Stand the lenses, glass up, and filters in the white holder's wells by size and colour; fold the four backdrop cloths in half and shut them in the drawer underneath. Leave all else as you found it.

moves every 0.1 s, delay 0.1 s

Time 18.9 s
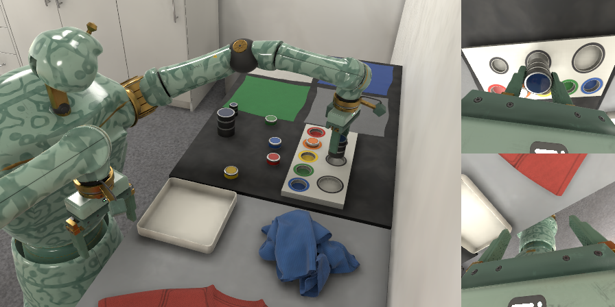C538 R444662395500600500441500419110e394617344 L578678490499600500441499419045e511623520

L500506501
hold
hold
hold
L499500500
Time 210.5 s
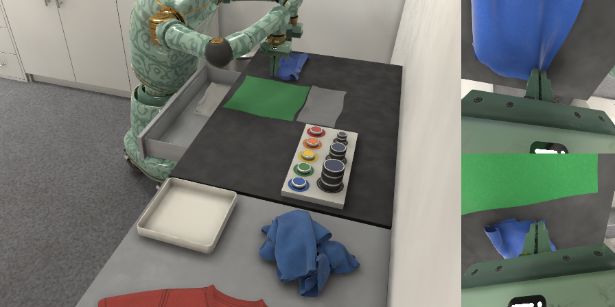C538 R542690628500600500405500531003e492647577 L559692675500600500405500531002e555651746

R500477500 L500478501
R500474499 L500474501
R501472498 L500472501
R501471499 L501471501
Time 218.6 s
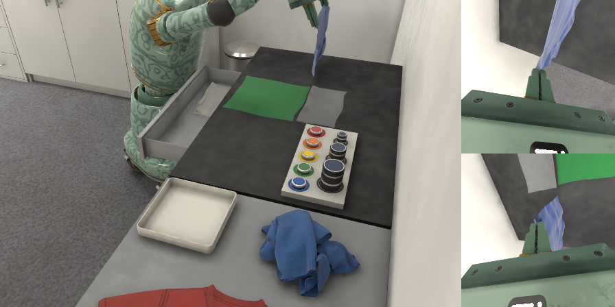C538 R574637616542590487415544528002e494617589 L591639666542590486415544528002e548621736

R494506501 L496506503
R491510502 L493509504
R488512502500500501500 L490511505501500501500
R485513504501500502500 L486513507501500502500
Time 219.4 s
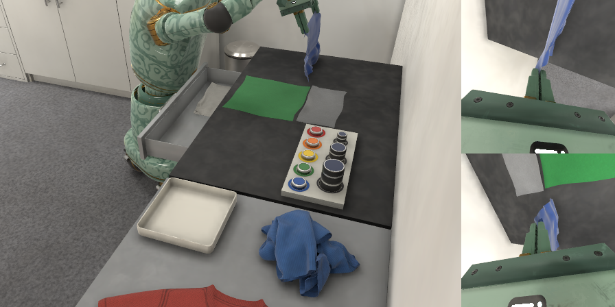C538 R565647619538592488413540528002e491623583 L582648669538591487413540528002e550624743

R482516505501501504500 L483515508501500504500
R483515505501500504500 L483516508501500504500
R483516505501500504500 L484517507502500504500
R483517504501500504500 L485517507502499504500
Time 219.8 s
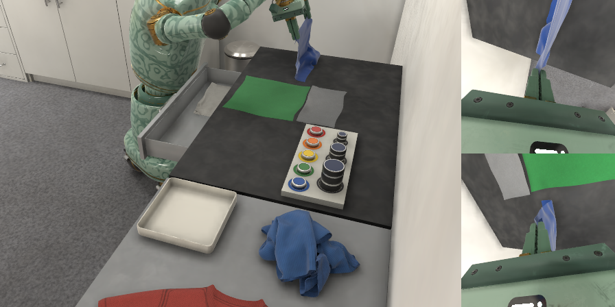C538 R558653622534594489411535529002e489626580 L575655672534593489411536529002e551626747

R483517504501500504500 L485516507502500504500
R483516505501501504500 L484516507502500504500
R483516505501501504500 L484517507502500504500
R483517505502500504500 L484517507501500504500
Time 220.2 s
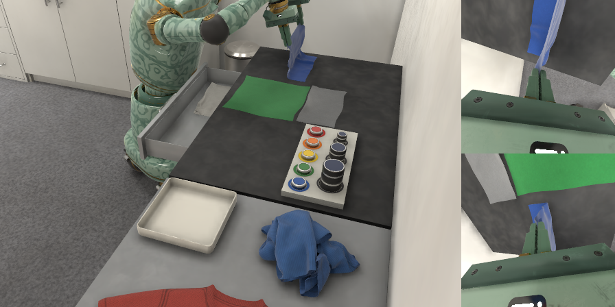C538 R551661624528595491409530530002e488629577 L568662674528596491409529530002e552627749

R483516504502500504500 L484516507501500504500e503510505
R483516504501500504500 L484516507502499504500
R483516505501500504500 L485517507502499504500
R483516505501500504500 L484516507502500503500
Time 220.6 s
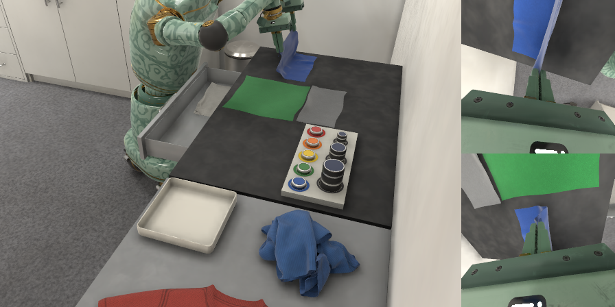C538 R545668626523597493408524530002e487634575 L562669676522597493408524530002e553631751

R483516505501501504500 L484517507502500503500
R482517505501501505500 L484517507502500504500
R483517505501500505500 L484517507501500504500
R483516505501500504500 L484516507501500504500
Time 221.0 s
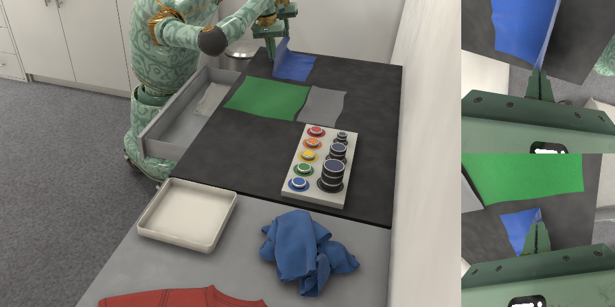C538 R538675628517598494406518530002e487638574 L555676679517598495407518531002e553634753

R483516505501500504500 L484516507502500504500
R483516504502500504500 L484516507502500504500
R483516504502500504500 L484516507501500504500
R483515505501501504500 L484516506501500504500
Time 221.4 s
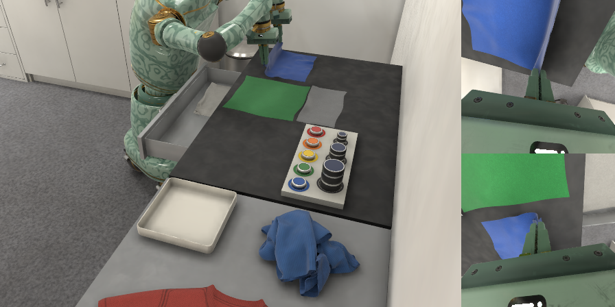C538 R531682631512599497405512530002e486642572 L548683681512599496406513531002e554637754

R484514505501501504500 L486515506502500504500
R487512503501500503500 L488512506502500503500
R489509502501500502500 L489510505501500502500
R491507502500500502500 L492508504501500502500
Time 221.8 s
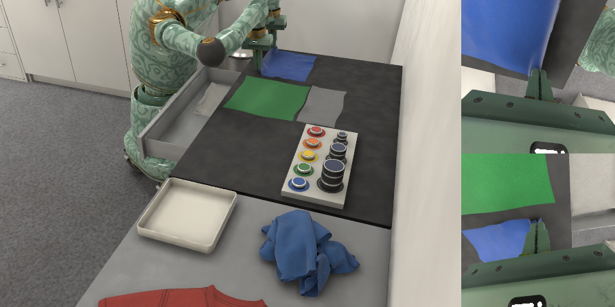C538 R526688632507600498405508531002e486645572 L544688682508600498405508531002e554639754

R493505502500500502500 L494505504
R495504501 L497504503
hold
hold
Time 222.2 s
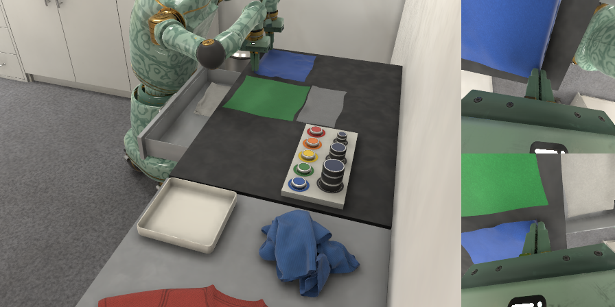C538 R524689633505600499405505531002e486646572 L541691683506600498405506531002e554640755

hold
R498499499500500503500 L498497501501500503500
R497496500501500505500 L497494501502500506500
R496496501502500507500 L496494502503500508500
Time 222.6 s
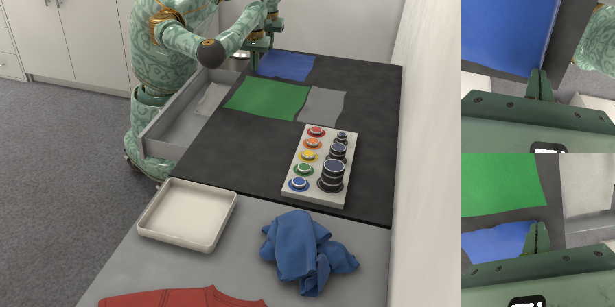C538 R524689633502600499405502531002e486646572 L541690683503600499405503531002e554640754

R495497501503501508500 L495497503503500508500
R498501499503501507500 L499501501502500507500
R503504498501500505500 L503504499502500505500
R505505497500500501500 L506505499501500501500
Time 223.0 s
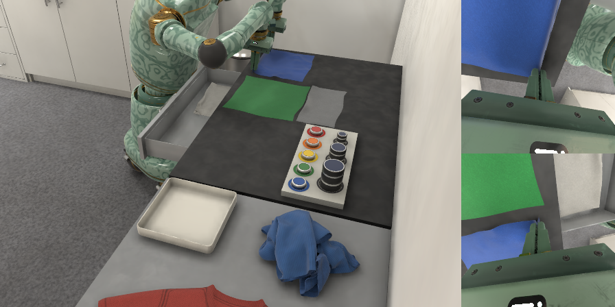C538 R524689633491600503405491531002e487646573 L541690683491600503405491531002e554640753

R505504497499500497500 L506505499499500496500
R505504497498500494500 L505505499498500493500
R505506498497500493500 L505506500498500493500
R503506499498500495500 L504507500499500495500
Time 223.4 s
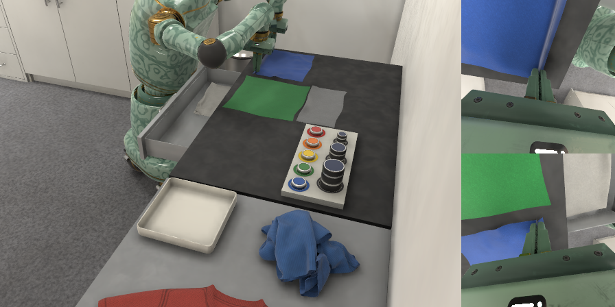C538 R526689632499600500405499531002e487646573 L543690682499600500405499531002e554640753

R500505500500500498512 L501507501500500498512
R497504501 L498507502
R496501502500500500516 L495504502500500500519
R494499502 L494499502e500504502
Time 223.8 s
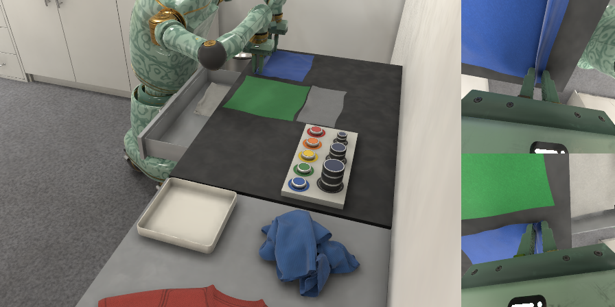C538 R526691632500600500405500531030e486647572 L543692683501600500405501531030e554641754

R493499502500500500514e499504500 L493499503500500500514
R494499502 L494499503
R495498502500500500504 L494497502500500500504
R496492501 L496493501
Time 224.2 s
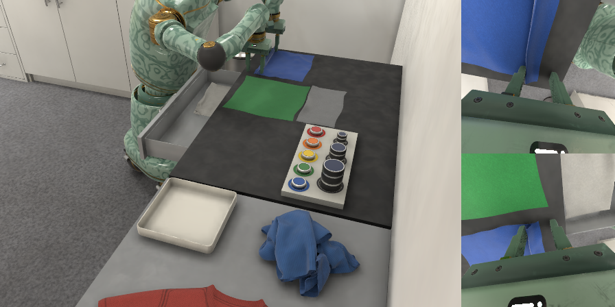C538 R523691633500600500405500531048e486648572 L541691684501600500405501531048e554642754

R498489501 L498489500
R499492501 L499492500
hold
hold
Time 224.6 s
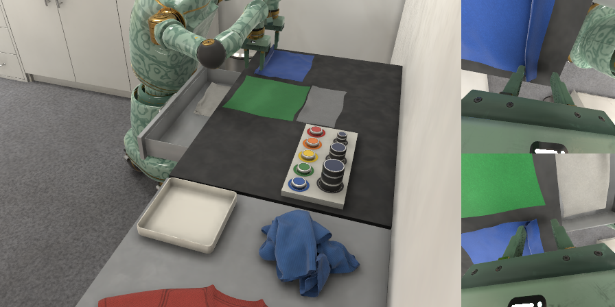C538 R523687633500600500405500531048e486646572 L540688684501600500405501531048e554639754

hold
hold
hold
R501500500
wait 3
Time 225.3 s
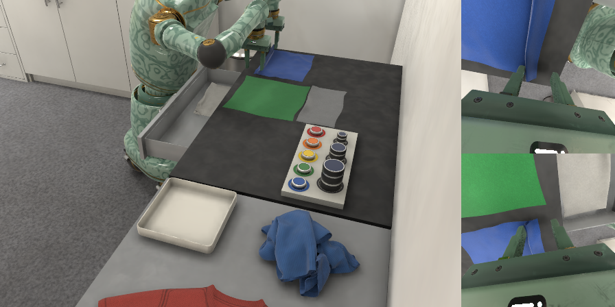C538 R523688633500600500405500531048e486646572 L540689684501600500405501531048e554639754

R500491501 L500490499
R502482501 L501481498
R506477501 L504478496
R511479500 L509480493
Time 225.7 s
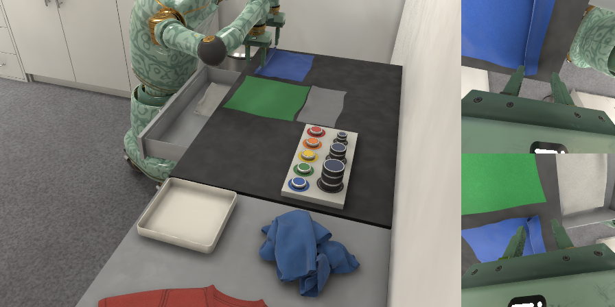C538 R525681634501600500405501531048e487642573 L541682683501600500405501531048e553635753

R519487498 L516487490
R525494497 L522494487
R527498496 L524498487
R526500495 L523499487
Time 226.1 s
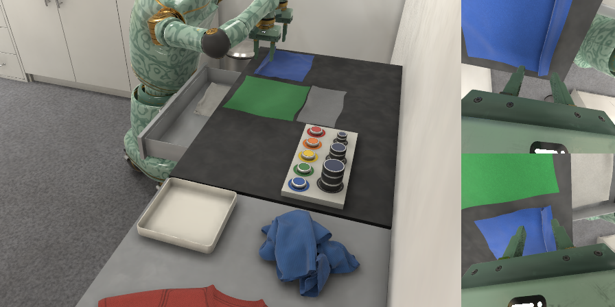C538 R533678633500600500405500531048e489639576 L549679678500600500405500531048e553633750

R522500496 L520500489
R518499497 L516500491
R514499498 L512499493
R510499498 L508499495
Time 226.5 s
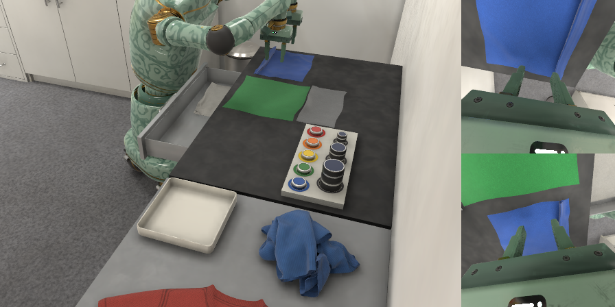C538 R543678631500600500405500531048e493637580 L558679673500600500405500531048e553635745

hold
L501499500
L500499500
hold
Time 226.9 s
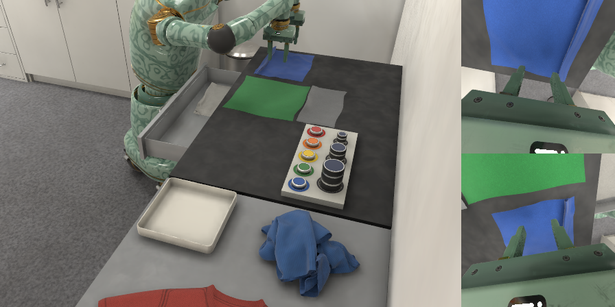C538 R545678631500600500405500531048e494637580 L559679673501600500405501531048e553635744

hold
hold
R494514504500500501496 L493514502500500500496
R489528507 L488528504500500501500
R491532506 L491531504e504525505
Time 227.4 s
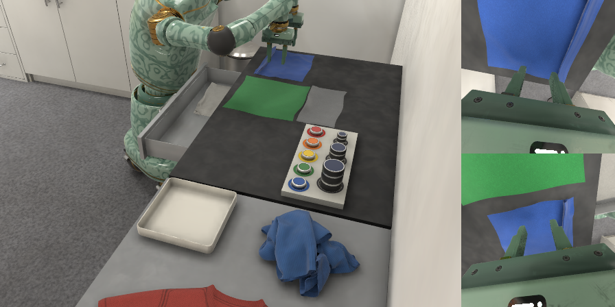C538 R543682632500600500405500531044e494638580 L557683673500600500405500531044e554636744

R495526503 L496525502
R498515500 L498516500
R499506500 L499507500
R499503500 L499502500
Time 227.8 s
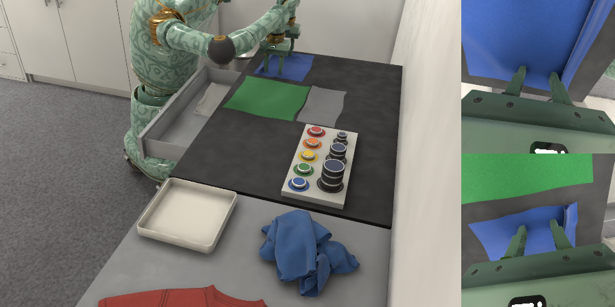C538 R541692633500600500405500531044e494646579 L556692674500600500405500531045e555645746

L499503500
R499502500
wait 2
R499502500500500500490 L500503500500500500490
R499502500500500500490 L500503500500500500490
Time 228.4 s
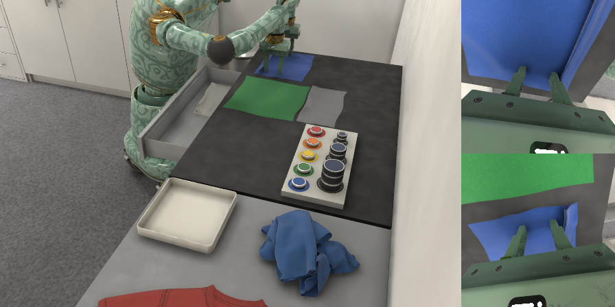C538 R541692633500600500405500531044e494646579 L556692674500600500405500531045e555645746

hold
R500502500500500501504 L500503501500500500503
R500502500500500501496 L500503501500500500495
R500502500500500500490
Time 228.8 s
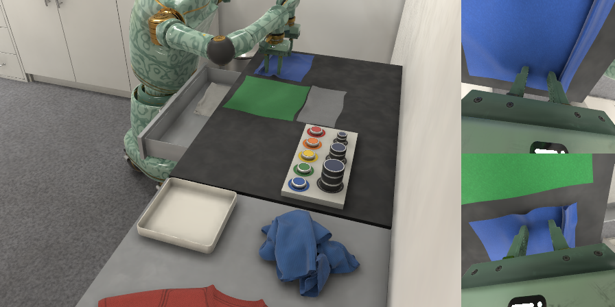C538 R541692633500600500405500531038e494646579 L556692674500600500405500531035e555645746

R500503500500500500490 L500503500
R499502500500500500504
R500502500500500501496 L500503500500500500493
hold
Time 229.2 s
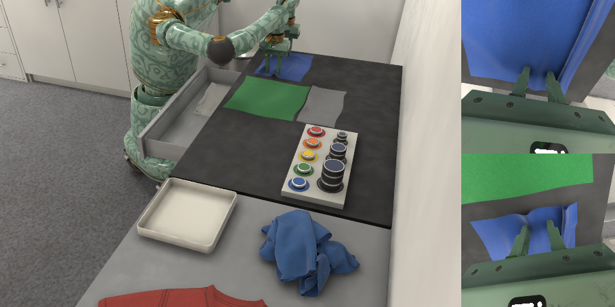C538 R541692633500600500405500531031e494646579 L555692674500600500405500531025e555645746

hold
hold
R499502500500499500492 L500503500500500500493
hold
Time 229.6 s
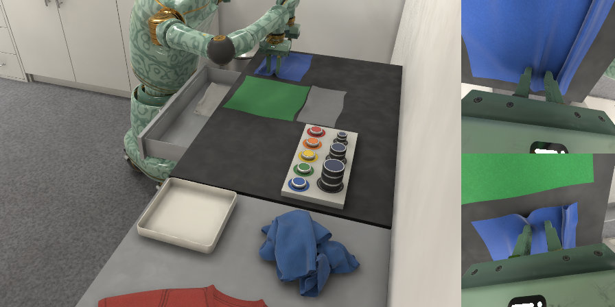C538 R541692633500600500405500531017e494646579 L555692674500600500405500531018e555645746

R499502500500500500503
hold
hold
R499502500500500501500
L500503500500500500503
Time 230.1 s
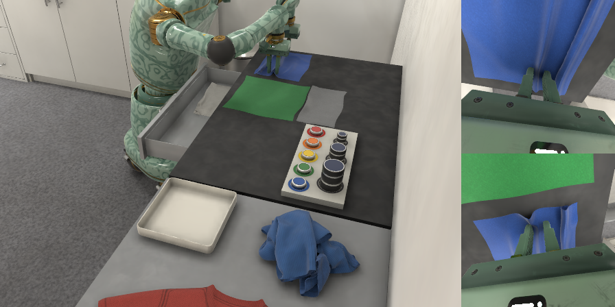C538 R541692633500600500405500531020e494646579 L555692674500600500405500531018e555645746

hold
L500503501500500500497
hold
R499502500500500500490 L500503500501500500492
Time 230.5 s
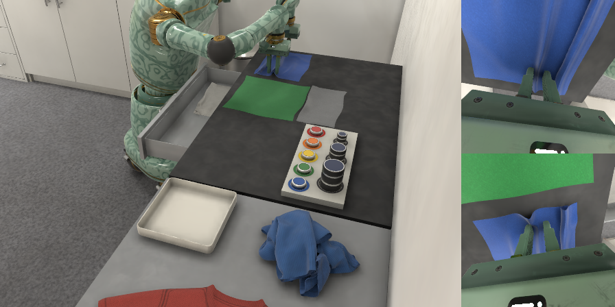C538 R541692633500600500405500531020e494646579 L555692674500600499405500531018e555645746

R499502500500500500490
hold
hold
R500502500500500501495 L500503500500500500495
R500502500500500501495 L500503500500500500495
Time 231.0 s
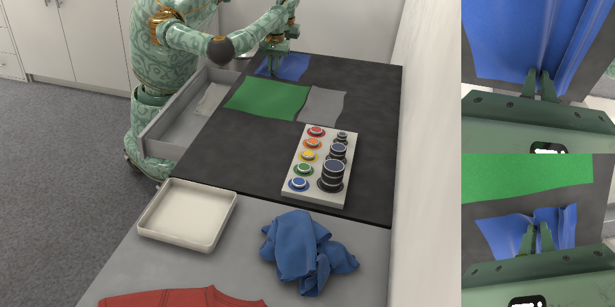C538 R541692633500600500405500531011e494646579 L555692674500600500405500531011e555645745

hold
hold
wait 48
R500498500 L500498500
R500493500 L500493500
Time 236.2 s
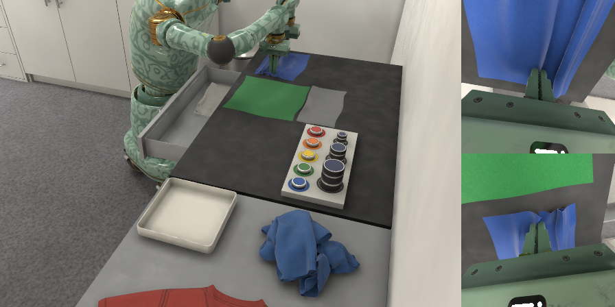C538 R541692633500600500405500531002e494646579 L556692674500600500405500531002e555645746

R500485500 L499485500500500500495
R499480500 L499479501
R499477500e500489502 L499476501
R500475500e501488503 L499475500
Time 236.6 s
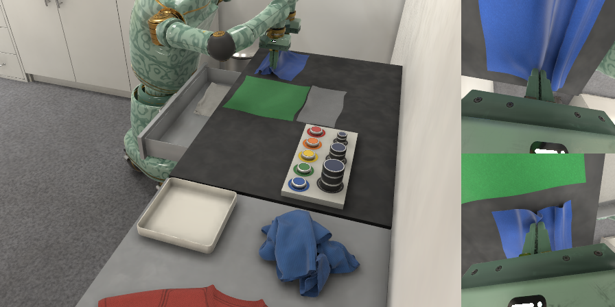C538 R541684633500600500405500531002e494641579 L556684674500600500405500531002e554639745

R501474500 L500474499
R501474500 L501474500
R502474500 L501474500
R502475500 L502474499
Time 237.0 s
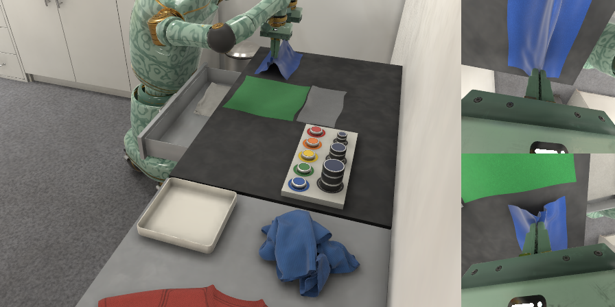C538 R542672633500600500405500531002e494634581 L556673674500600500405500531002e552631745

R502477499 L502476499
R503478499 L502478499
R503481499 L502481499500499500500
R502485499 L502484500
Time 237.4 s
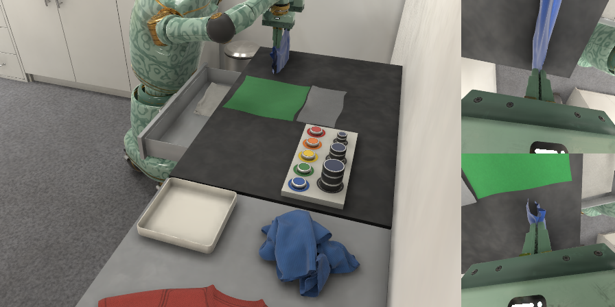C538 R543664632499600500405499531002e494629583 L557664673500600500405500532002e551625744

R501488499 L501488500
R500491500 L500491500
R500496500
L500499500
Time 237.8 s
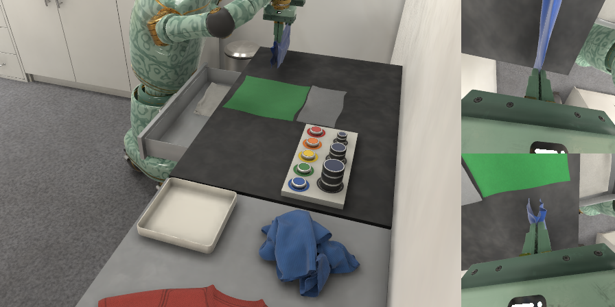C538 R544659632499600500405499531002e493625584 L558659673500600500405500531002e549622743

hold
hold
R499499501
hold
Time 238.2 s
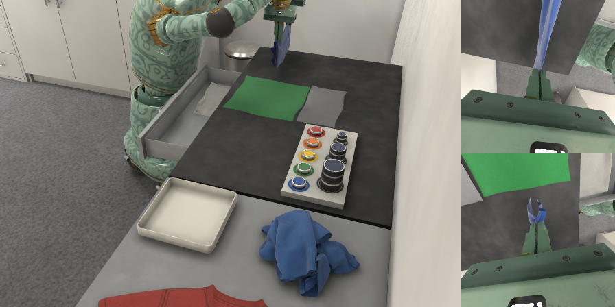C538 R544659632499600500405499531002e493625584 L558659673500600500405500531002e549621743

hold
hold
hold
B497497500
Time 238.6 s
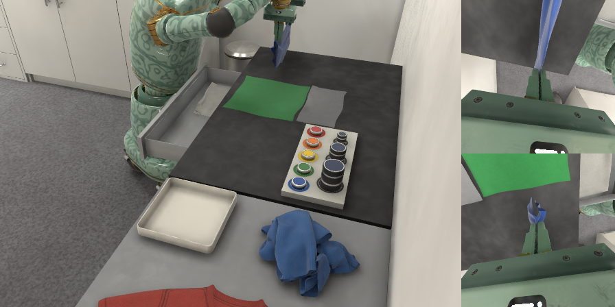C538 R544659632499600500405499531002e493625584 L558660673500600500405500531002e549621743

B491489500
B485481500
B479473501
B473467501
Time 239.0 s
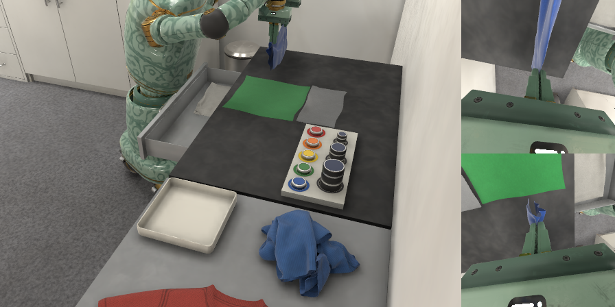C538 R536659627499600500405499531002e485625579 L549660668500600500405500531002e541621737

B468462501
B465458500
B465457500
B465457500
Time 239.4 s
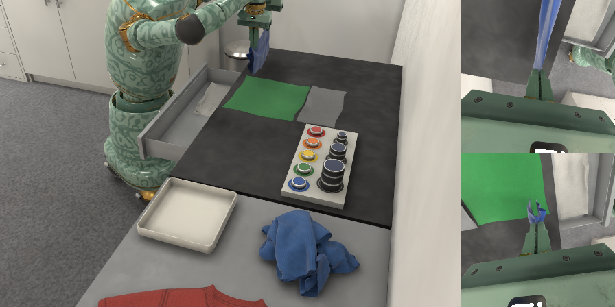C538 R518659616499600500405499530002e471625570 L532659657500600500405500531002e526621729

B467460500
B470464500
B475470500
B480476501
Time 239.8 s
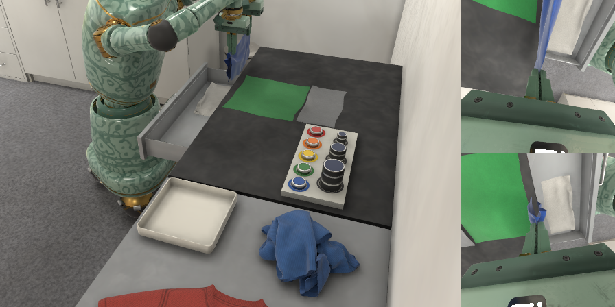C538 R500659605500600500405500530002e451625558 L514659646500600500405500531002e507621716

B487484500
hold
hold
hold
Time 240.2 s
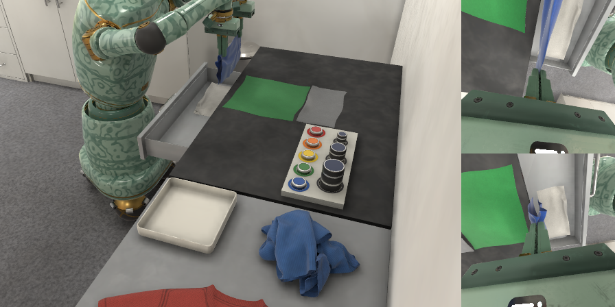C538 R494659601499600500405499530002e444625553 L508660642500600500405500531002e499621712

hold
hold
hold
hold
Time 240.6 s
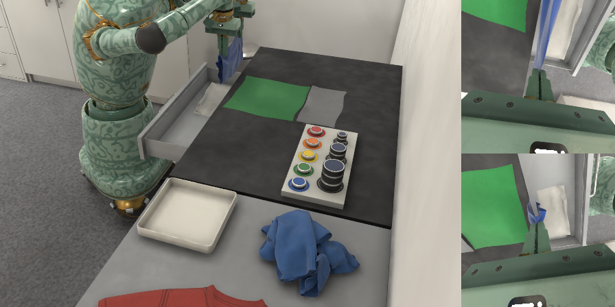C538 R494659601499600500405499530002e444625553 L508660642500600500405500531002e499621712

hold
hold
hold
hold
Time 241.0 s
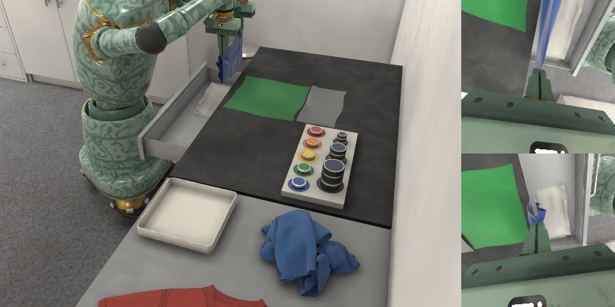C538 R494659601499600500405499530002e444625553 L508660642500600500405500531002e499621712

hold
hold
hold
hold
